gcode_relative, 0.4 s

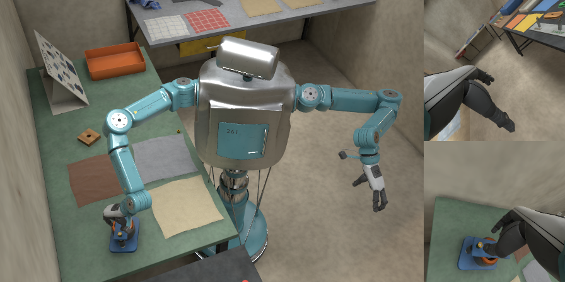R 469 -461 175, 2 0 -100, -36 -93 0, 18, tips 15 24 124, 15 71 125, 6 44 74. L 400 430 332, 0 0 -100, -88 -47 0, 96, tips 15 12 123, 21 -106 124, 4 -106 125. Base. Camera 1261 -132 1512, -68 1 -73, -3 100 3

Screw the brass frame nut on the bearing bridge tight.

T1 G91 G1 X-1.2 Y1.6 Z-4.5 A0.0 B0.0 C13.4 S18.5
